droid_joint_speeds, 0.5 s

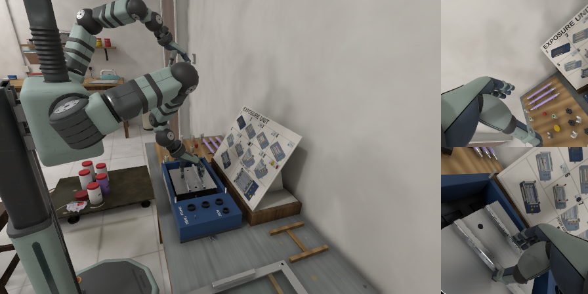R joints 113 5 46 124 69 29 40, 428 -121 875, -3 -7 -100, 97 -25 -1, 62, tips 13 4 105, 17 78 107, 3 78 105, -11 78 102. L joints 153 19 63 88 73 -25 -23, 507 112 1266, 0 0 -100, -100 0 0, 81, tips 13 10 103, 18 -89 104, 3 -89 105, -11 -90 102. Torso joints 752. Base. Camera 33 -839 1376, 55 73 -42, 81 -59 4

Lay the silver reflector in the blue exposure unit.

[-0.19, -0.07, -0.11, -0.14, -0.07, 0.14, -0.02, 0.42, 0.000, 0.000, 0.000, 0.000, 0.000, 0.000, 0.000, 0.000, 0.000, 0.000, 0.000, 0.000, 0.00, 0.00, 0.00, 0.00, 0.00, 0.00, 0.00, 0.00, 0.000, 0.000, 0.000, 0.000, 0.000, 0.000, 0.000, 0.000, 0.000, 0.000, 0.000, 0.000, 0.000, 0.000, 0.000, 0.000]
